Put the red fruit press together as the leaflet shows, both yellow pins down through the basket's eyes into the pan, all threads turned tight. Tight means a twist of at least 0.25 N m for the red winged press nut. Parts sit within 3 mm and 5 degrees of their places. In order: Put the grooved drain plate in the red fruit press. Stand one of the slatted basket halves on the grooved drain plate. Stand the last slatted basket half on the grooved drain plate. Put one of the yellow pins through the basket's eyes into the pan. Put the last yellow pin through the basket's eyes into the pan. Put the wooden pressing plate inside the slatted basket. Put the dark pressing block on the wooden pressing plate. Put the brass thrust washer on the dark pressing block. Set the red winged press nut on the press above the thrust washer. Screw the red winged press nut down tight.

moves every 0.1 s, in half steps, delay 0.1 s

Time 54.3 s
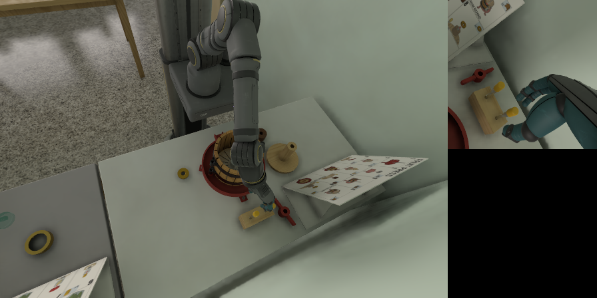C561 R547657292496600506573507432042t513512605i520566605m505567605e518572376

R506518464490476492500
R504508481
R501502494
hold
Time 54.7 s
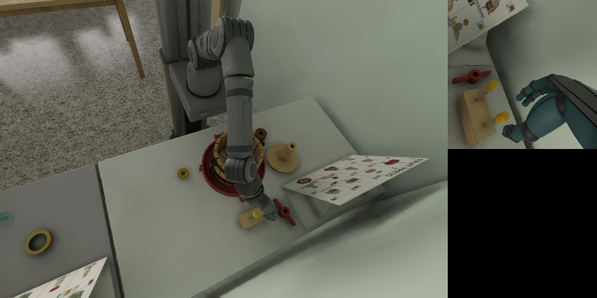C561 R548660286500600500581501442042t513512605i520566605m505567605e516578368

hold
R500514498t500504500i500496500m500497500
R501528496t500505500i500495500m500495500
R502544493t500505500i500495500
R502550491500500498500t500505500i500494500m500496500
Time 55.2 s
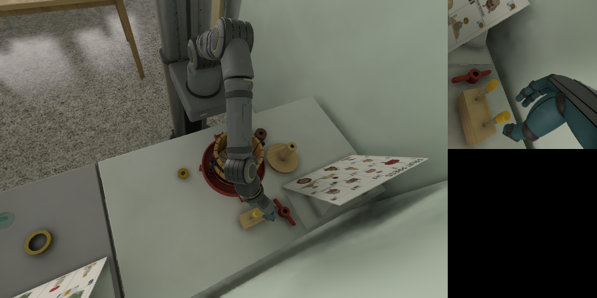C561 R548663285500600500581500442035t513515605i520563605m505563605e516580366

R502550493t500505500i500494500m500496500
R502542493i500494500m500496500
R501524496t500505500i500494500m500496500
R500510498t500505500i500494500m500496500
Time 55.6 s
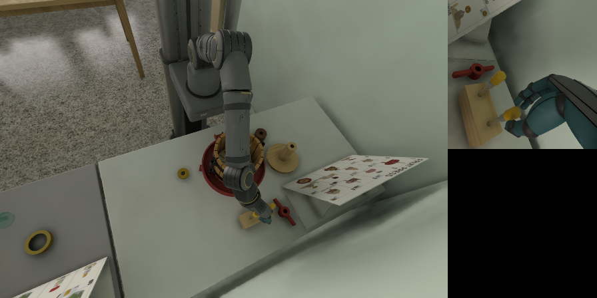C561 R549671284500600500581500442025t513520605i520556606m505559605e516584363

Rt500505500i500494500m500496500
Rt500505500i500494500m500496501
Rt500503500m500496500
R500500500t500500499i500499499m500495500
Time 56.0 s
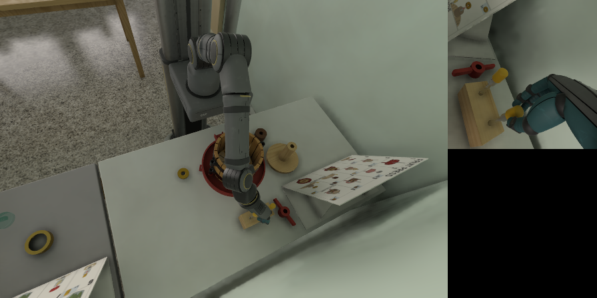C561 R549672284500600500581500442015t513524605i520551606m505554606e516584363

Rm500494499
Rm500495500
Rm500495500
Rt500502500i499499500m501500500
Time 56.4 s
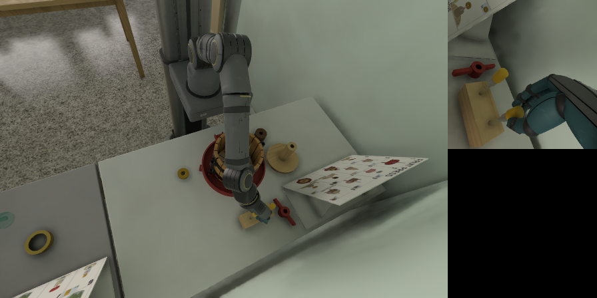C561 R549672284500600500581500442014t513523604i520550605m505549605e516584363

Rt501507499i499497500m500499499
R500496500t501511498i499495499m500498498
R500478500m499497498
R500458500t500508498m500496498
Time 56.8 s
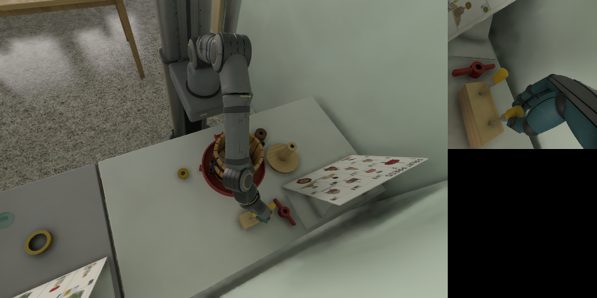C561 R549672284500600500581500442012t513525604i520550606m505549605e516584363

R498436500
R498424500i499494498
R498414500t501508498
R498408500t501510498m499495499
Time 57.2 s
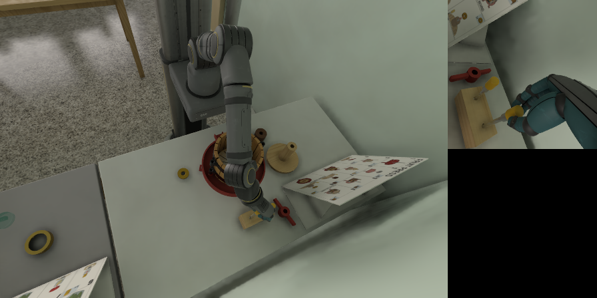C561 R549661284500600500581499442011t513525604i520550606m506548605e516578367

R491396506500496500500t501511497i499493498m499495498
R483384514500494500500
R468380530500490500500e485456547
R455388546502486500500
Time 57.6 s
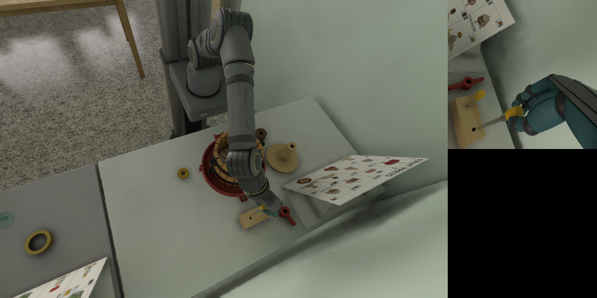C561 R548642286501600499583499444010t513526604i521550606m505547605e513572374

R439402562502480501500
R428414571502478501500
R420422577500478502500
R420426579500478500500
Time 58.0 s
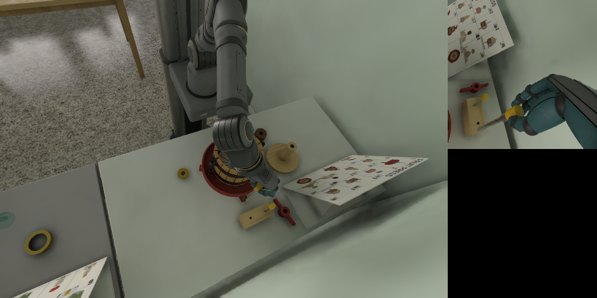C561 R539627295500600500588500452010t513526604i521550606m505547605e509565381

R419428581502476500500
R421430581502476500500
R419432581502476501500
R420442579502476501500
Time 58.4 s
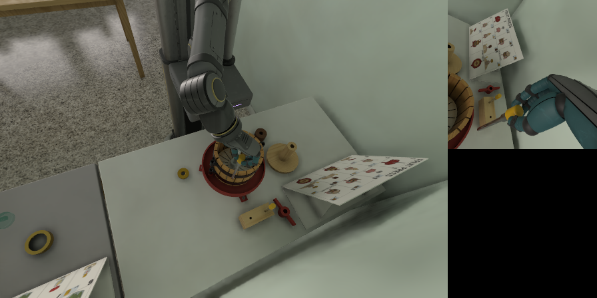C561 R524613311501600499594499466010t513526604i521550606m505547605e501559396

R428484571502476501500
R442530557502480500500
R463558536502486500500i498492497m500497499
R483556516
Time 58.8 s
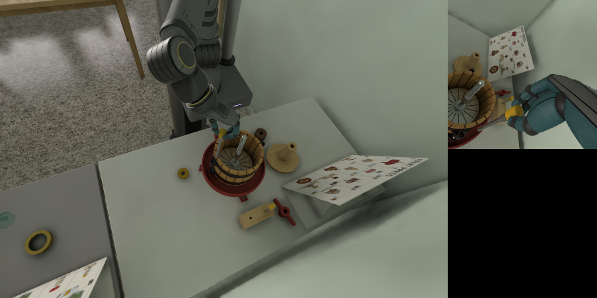C561 R513610322500600499597500477010t513526604i521550606m505547605e498557402

R497536503
hold
hold
hold
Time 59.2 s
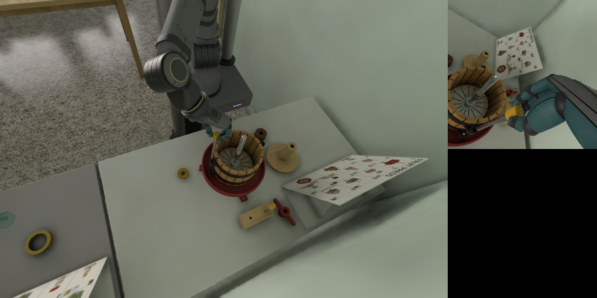C561 R511617324500600500598500480010t512526604i521549606m505547605e498557402

R500512498
R499524496500500498500
R499530496
R501528496
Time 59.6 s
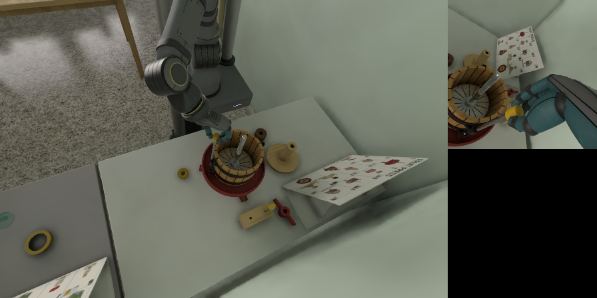C561 R511620324501600500598499480010t512526604i521549606m505547605e498557401

R500526498500500498500
R500526500
R500524500
R500524500
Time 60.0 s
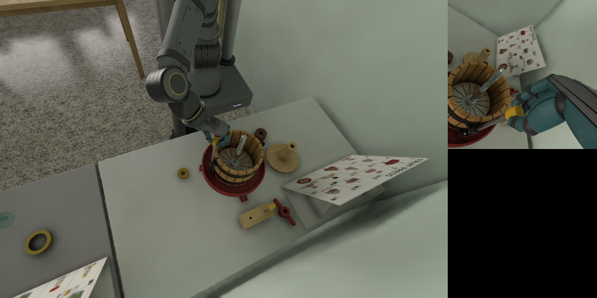C561 R511624324502600500598498480010t512526604i521549606m505547605e498558400

R500524498
R500524498
R500524498
R500526500
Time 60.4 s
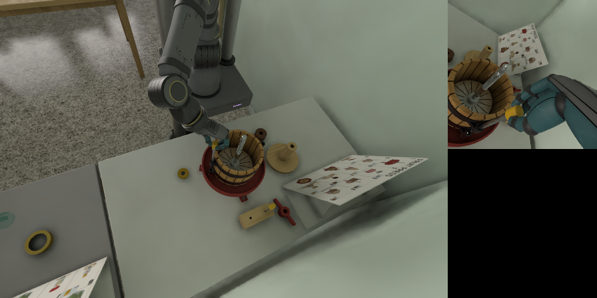C561 R511629324502600500598498480010t512526604i521549606m505547605e498558398

R500538500
R500548500
R500550498
R501546498
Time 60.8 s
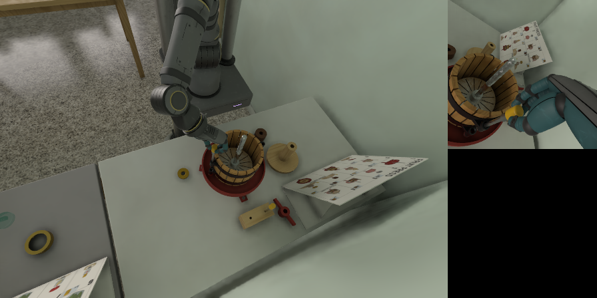C561 R511637324502600500598498480010t512526604i521549606m505547605e499559395

R500540498
R500538500
R500536500t502510497i497491497
R500536500
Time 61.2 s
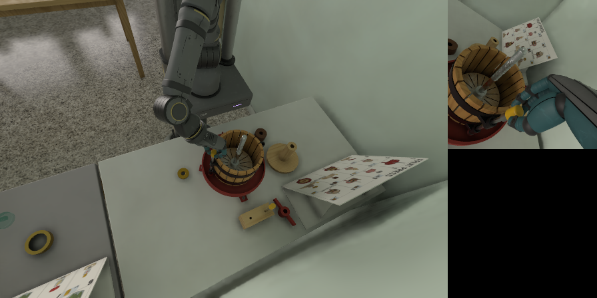C561 R511644324502600500598498480010t512526604i521549606m505547605e500560392

R500532498
R500528498
R500524498
R500522500
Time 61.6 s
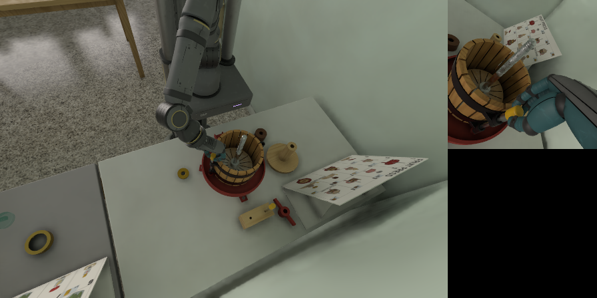C561 R511649323502600500598498480010t513525604i520549606m505547605e500561389

hold
hold
R500500498t501509498i499492497m501499500
Rt501507498i499493497
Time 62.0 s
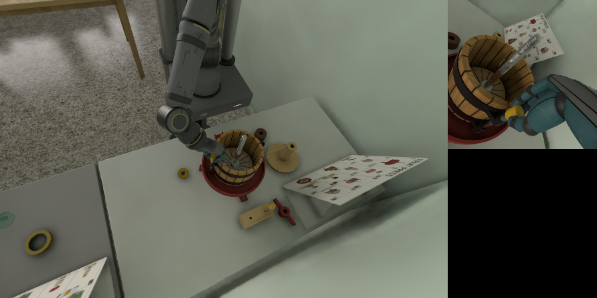C561 R511651324502600500598498480010t513525604i520550606m505547605e500561389

hold
Rt500506498i499495498
Rt500502500i499498500m499500500
Rt500499500i500501500
Rt500499500i500501500m500502500
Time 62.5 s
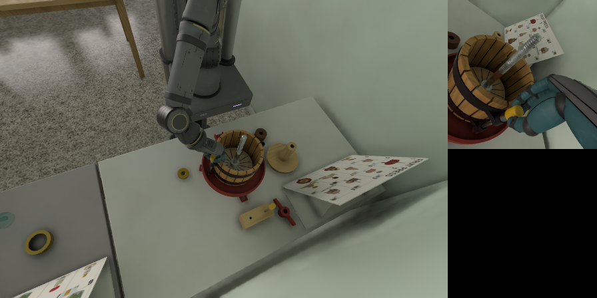C561 R511651324502600500598498480013t513524605i521551606m505548605e500561388

Rt500498500i500502500m500502500
Rt500498500i500502500m500503500
Rt500495500i500507500m500507500
Rt500490500i499511500m500513500
Rt500488500i499513500m500515500
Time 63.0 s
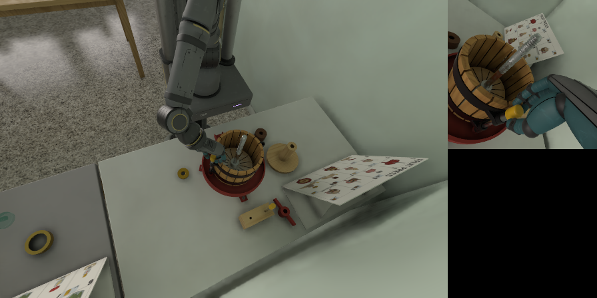C561 R511651323502600500598498480025t513519605i521557606m505555605e500561388

Rt500493500
hold
hold
hold
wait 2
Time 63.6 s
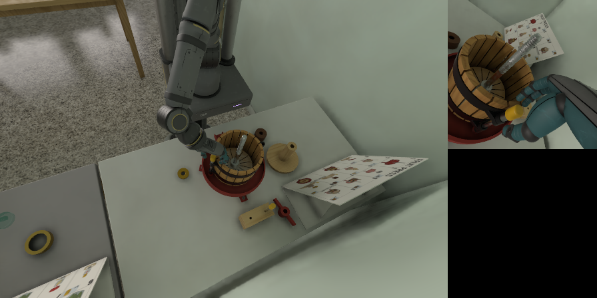C561 R511651323502600500598498480042t513512605i520566606m505566605e500561388

hold
R500496498
R500480498
R498462492500504500500
R498448474500514500500
R497448453502524500500
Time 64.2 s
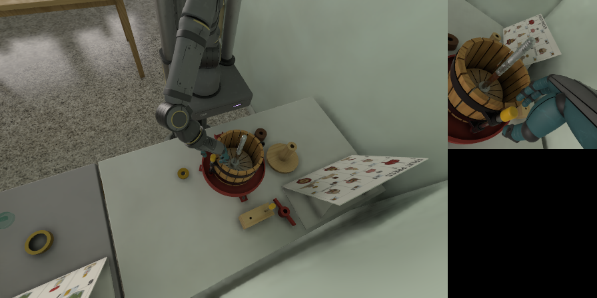C561 R511646322502600500597498478042t513512605i520566606m505566605e500560391

R496464431502534500500
R493486421500540500500
R494502417500544502500
R494510415500544502500
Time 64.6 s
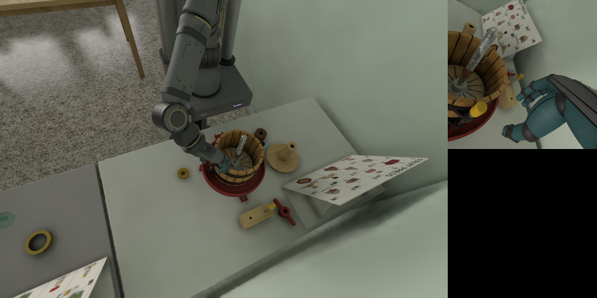C561 R510642310502600500590499457042t513512605i520566606m505566605e501562387

R496512415500544500500
R496512415498544500500e521524458
R496512415498546500500
R496512415498544500500
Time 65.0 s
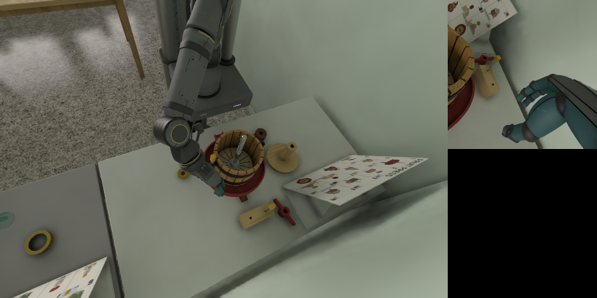C561 R509644295501600500575499434042t513512605i520566606m505566605e504566379

R494512415498544500500
R494512415498544500500
R494512417499546502500
R496512417499546502500
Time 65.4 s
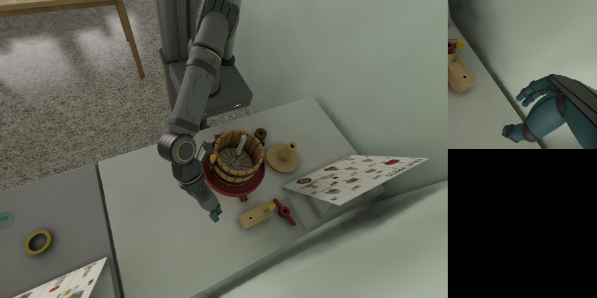C561 R508645282501600500558499419042t513512605i520566606m505566605e506570374

R496512415499544502500
R496512415500544500500
R494512415500544500500
R493510417498544500500
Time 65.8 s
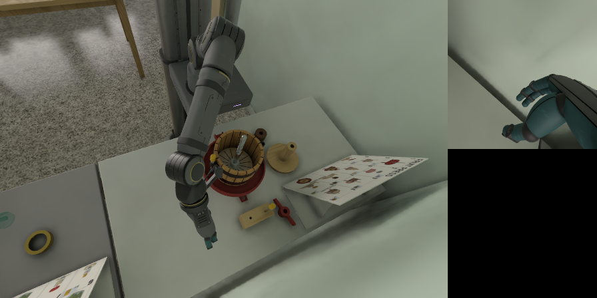C561 R507648266501600501531501405042t513512605i520566606m505566605e511581363

R495510427498538500500
R497508443498530500500
R498506466498518500500
hold
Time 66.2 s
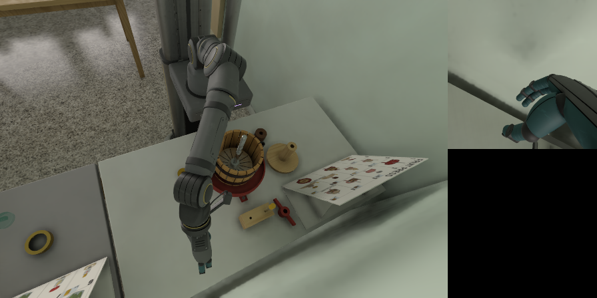C561 R506649255500600501512501401042t513512605i520566606m505566605e513591357

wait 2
R500500500
hold
B499506500
B498517500
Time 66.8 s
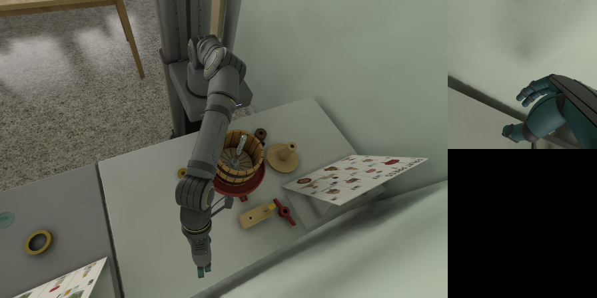C561 R506649254500600500512500401042t513512605i520566606m505566605e514592357

B496531500
B494543500
B492553500
B492561500
